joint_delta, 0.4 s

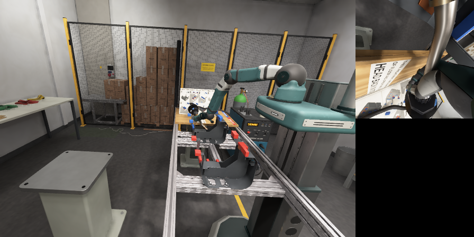R joints 63 89 69 -48 -116, 351 -667 69, -11 -99 -4, 84 -7 -54, 2, tips 21 39 123, 21 52 124, 4 61 127. Torso joints 938. Base. Camera 567 688 517, -2 -94 -34, -100 0 5

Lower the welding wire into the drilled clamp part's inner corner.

R503500491509510498t495501500i500499500m500492496 B500500500
